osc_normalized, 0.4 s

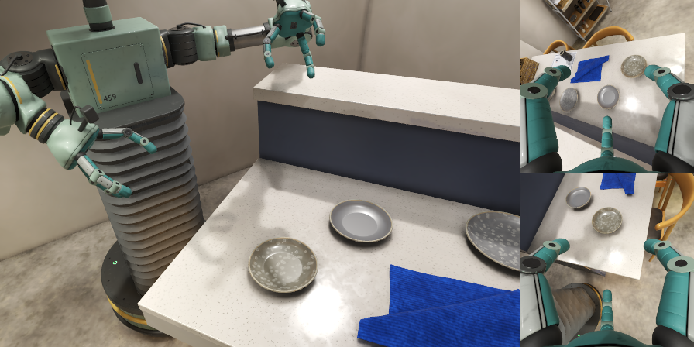R 531 -100 265, 42 61 -67, 36 -79 -49, 116, tips 0 -67 147, 57 33 147, -57 33 147. L 516 318 407, 73 -33 -59, -43 -90 -3, 116, tips 0 67 147, 57 -33 147, -57 -33 147. Camera 1131 -164 653, -70 42 -58, 53 85 -3

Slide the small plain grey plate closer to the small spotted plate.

[0.204, 0.165, -0.278, 0.058, 0.206, -0.107, -0.23, 0.000, 0.057, -0.001, -0.073, -0.043, -0.001, 0.073, -0.043, -0.001, 0.144, -0.138, -0.498, 0.166, -0.014, 0.392, -0.22, 0.000, -0.057, 0.001, -0.066, 0.039, 0.000, 0.066, 0.039, 0.000]
